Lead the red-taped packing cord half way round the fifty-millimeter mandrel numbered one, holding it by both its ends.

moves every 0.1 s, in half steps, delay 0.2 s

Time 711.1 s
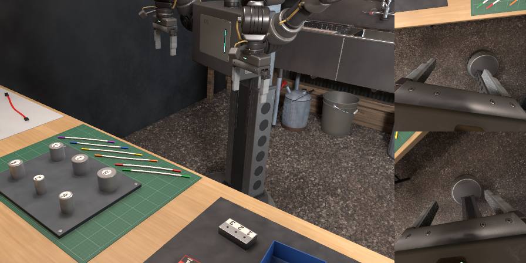C527 R470593605500600500444500583110e464497668 L540599505500600500444500583110e596520530

hold
B503500502
B512500509
B523500518
B535501526
L495504494 B545501534
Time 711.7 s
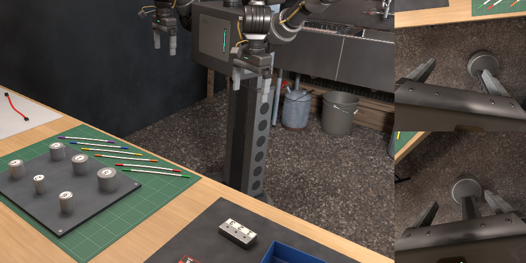C527 R469592603500600500443500582110e463497666 L540598504500600500443500582110e596520529

B554502539
L500502497 B560502544
B564503548
B566503549
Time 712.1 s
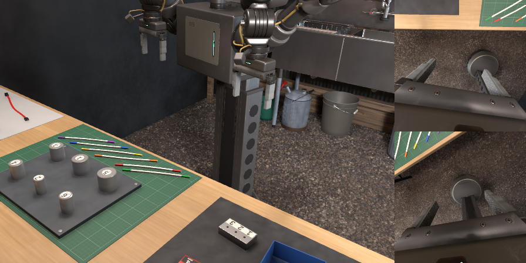C527 R459593582500600500434500576110e448497648 L540598492500600500434500575110e594520524

R502500499 B567503549
B566503547
B560503544
B554502539
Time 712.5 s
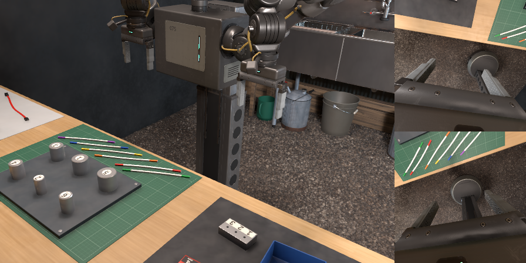C527 R449593549500600500423500564110e426497608 L544599473500600500423500564110e592520512

B545502532
B535501526
B524501517
L499496506 B513501509
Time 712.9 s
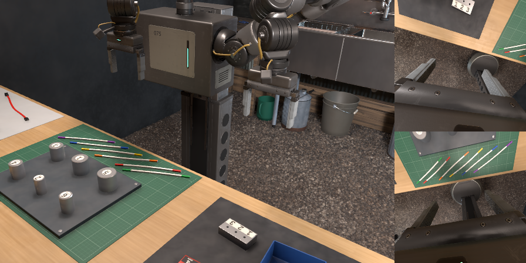C527 R445593528500600501417500556110e418497588 L547599462500600500417500556110e591520507

hold
hold
hold
L500500500
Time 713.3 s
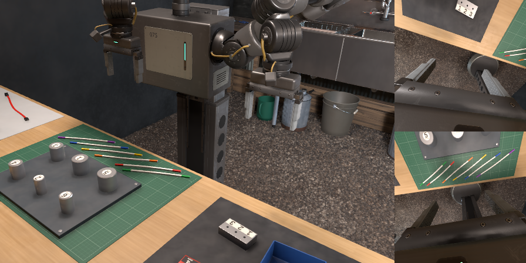C527 R445593524500600500416500554110e415497580 L548599459500600500416500554110e591520504

hold
hold
hold
hold
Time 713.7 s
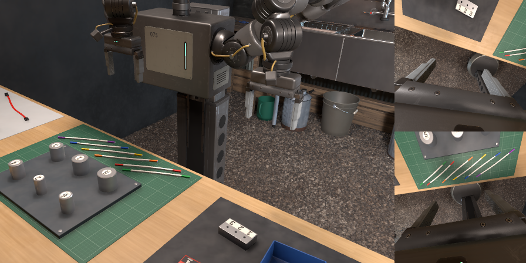C527 R445593524500600500416500554110e415497580 L548599460500600500416500554110e591520504

B500500500
hold
L506502501501498502500
L510504503500498503500
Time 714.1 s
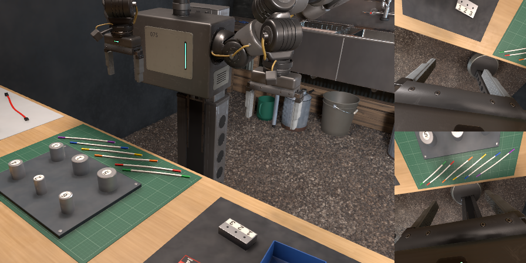C527 R445593524500600500416500554110e415497580 L548598460500600500416500554110e591520505

L514508504499498506500
L518512506501496507500e527516512
L522516508502496509500e532520515
L523518510503496510500e539526517
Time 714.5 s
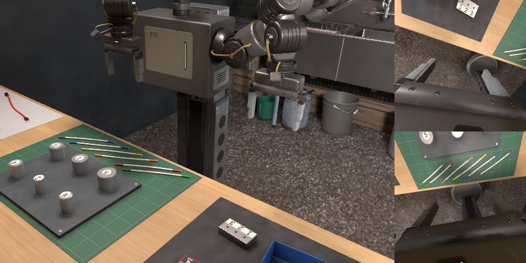C527 R445593524500600500416500554110e415497580 L551600460496600500415497553110e595523506

L523524513503496513500e544536517
L520530515504496515500e546542517
L516536518504496518500e548550516
L509540518505498519500e548560513
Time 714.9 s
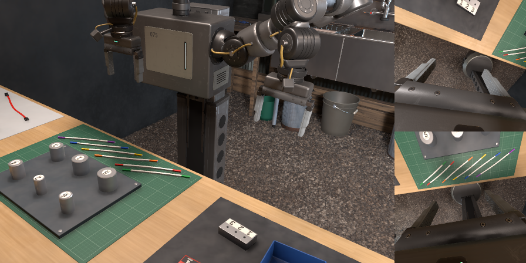C527 R445593524500600500416500554110e415497580 L554604462489599501414490550110e601527508

L500546520506500521500e546566510
L490552520506502521500
L479554522507504522500
L465556523507508525500e531590494
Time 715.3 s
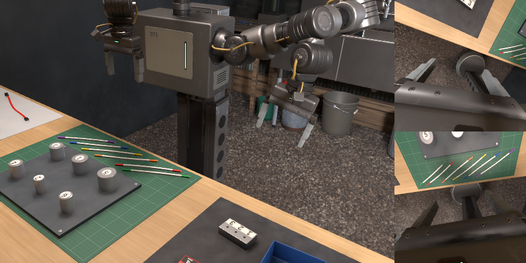C527 R445593524500600500416500554110e415497580 L556612466475597505416476549110e611539511

L451556526507512525500e523592487
L437554527507516525500e510592477
L424548527506518523500e499586470
L411542527504522525500e487588461
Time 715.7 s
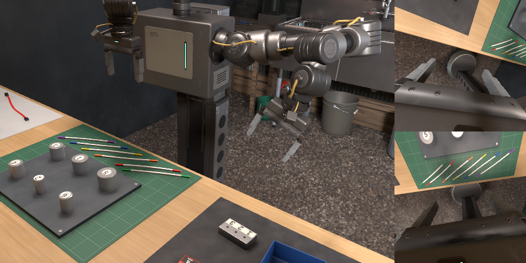C527 R445593524500600500416500554110e415497580 L547625471458590513426458553110e617560509

L404534530503526523500e478582453
L395528535503530523500e466578448
Re500500500 L392520537500532520500e453564440
L393510539498536517500e443548438
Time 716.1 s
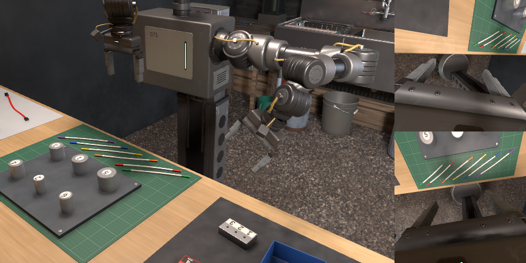C527 R445593524500600500416500554110e415497580 L530632476448583522442447562110e615573503

L397502540494538512500e434532435
L402498544492538509500e427522433
L411494545491538505500e421506435
L421492545490538503500e419488436
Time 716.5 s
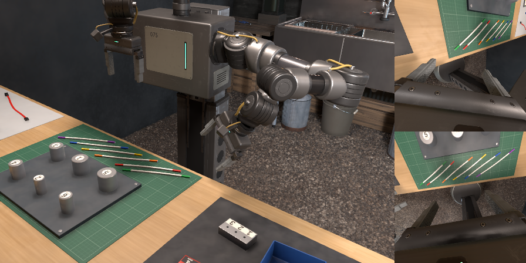C527 R445593524500600500416500554110e415497580 L509634484447578533465444575110e604584490

L431490542486536498500e417472443
L443488537482536496500e418462448
L455488533479534493500e420448456
L465490527480532490500e420442463
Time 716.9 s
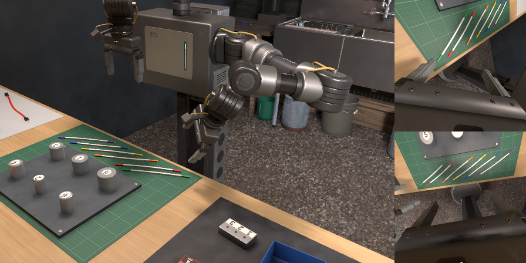C527 R445593524500600500416500554110e415497580 L494633493456581539486450586110e588583477

L475490520479530489500e426432471
L484490515477528487500e428426480
L492490506476524486500e437420488
L497488500476522486500e441422496
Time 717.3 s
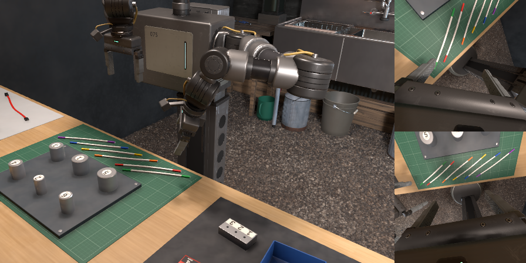C527 R445593524500600500416500554110e415497580 L487631498472590534505466594110e568567469

L503488495476520486500e444422503
L507488492476518486500e451424508
L511486489476514486500e456426512
L513486484477512487500e461436515
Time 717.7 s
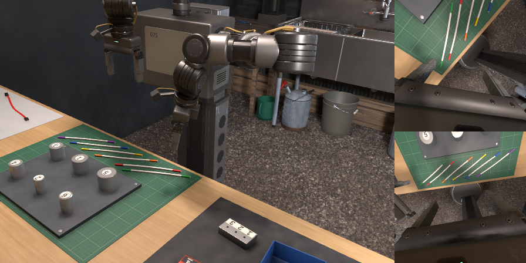C527 R445593524500600500416500554110e415497580 L487629497484596523515479597110e559556468

L513486484480510488500e468440518
L513488484483508488500e474446518
L513488484484504490500e476452519
L512488486487504493500e482460516
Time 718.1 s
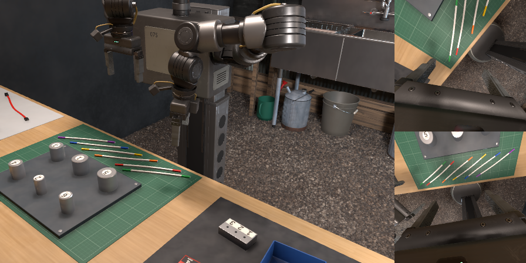C527 R445593524500600500416500554110e415497580 L490626495494599510522492597110e552542471

L510490490489504493500e484470512
L508492494493502495500e489480509
L505496496e495488507
L503498498499500498500e498494504
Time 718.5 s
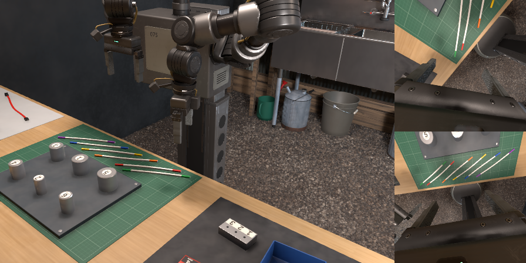C527 R445593524500600500416500554110e415497580 L492624492499600501524499597110e548534474

hold
hold
hold
R498512494500508500486 L497504502500500500486
R494528487500516500464 L495508504500500500463
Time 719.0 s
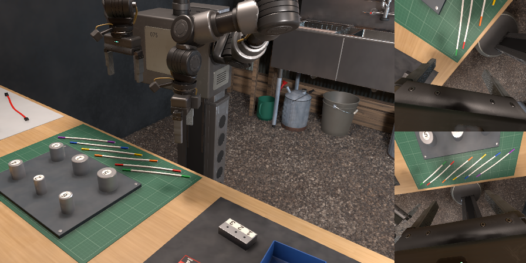C527 R445593524500600500416500554110e415497580 L492624492500600500524500597110e548532475

R493546478500528500500 L491512505
R491556472500536500460 L491514505498500501460
R491562469500540500463 L489518506498500501467
R491562472500540500464 L491518507500500500468
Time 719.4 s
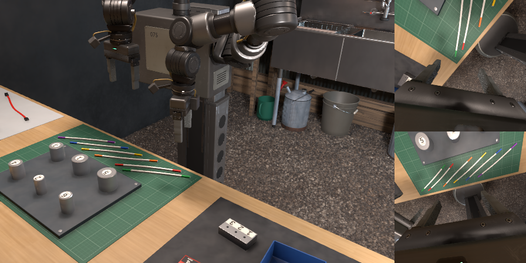C527 R444599521500600500424500565087e414500576 L491625492500600500524500597082e546533475

R492562473500540500500 L491518507
R492560473497540500483 L492520506500500500486
R491560472498540501500 L492522506
R492562473500540500486 L492524506500500500485
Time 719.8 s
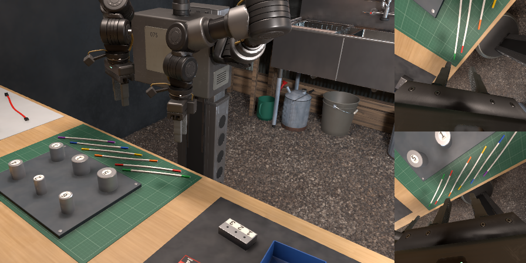C527 R442612515500600501445499584037e412509566 L489629494500600500524500597036e542535473

R493566475500540500500e481558454 L492528506
R491570476498540501500e477566455 L492532506
R491576476498540501500e478572453 L492538506
R491582476499538498500e477580455 L492544506
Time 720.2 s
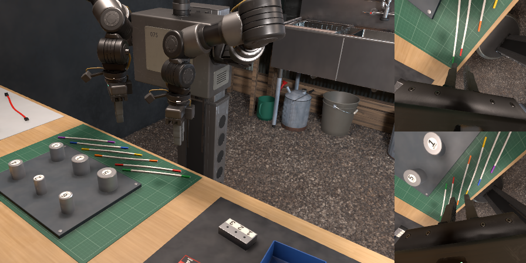C527 R441625510500600501471499596020e410519557 L488634495500600500524500597017e538538472

R493590478499536498500e478588453 L494556505
R494596479498534501500e478600456 L495568504
R496590485498524501500e483590465 L497568502
R498574491500514500500 L498560504
